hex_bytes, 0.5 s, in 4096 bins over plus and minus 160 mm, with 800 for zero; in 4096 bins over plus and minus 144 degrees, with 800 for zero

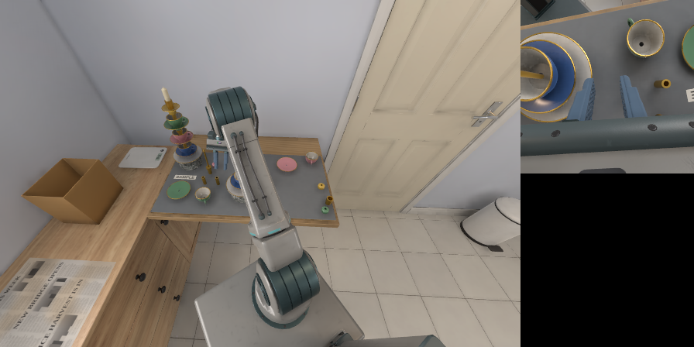R -171 587 577, -8 87 -49, -99 -1 15, 30. Base. Head -31 48. Camera 1552, 0 74 67, 100 0 0

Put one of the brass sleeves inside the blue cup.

73A9708D475480093BBAF800800800800800
